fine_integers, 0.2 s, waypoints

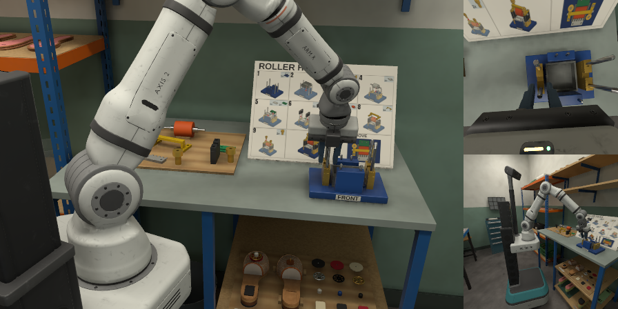R 550 -286 96, 34 10 -94, 28 -96 0, 24. Base. Camera -446 -480 547, 83 38 -41, 42 -91 1
55008,-28572,9561,-30154,-4299,-5432,2389,0,0,0

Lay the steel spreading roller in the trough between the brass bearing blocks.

55044,-28478,14239,-30147,-4300,-5394,2389,13,0,0
